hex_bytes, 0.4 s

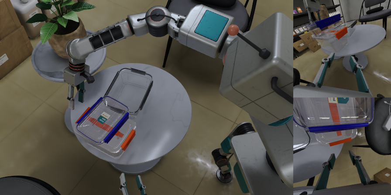R -315 1041 734, -16 94 -30, -47 -34 -82, 55. L -65 1141 414, -24 34 91, 88 47 5, 60. Camera 1214, 0 81 59, 100 0 0

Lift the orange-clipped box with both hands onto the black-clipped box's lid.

7E07C49448008008009F17FF8007FF80080080095D
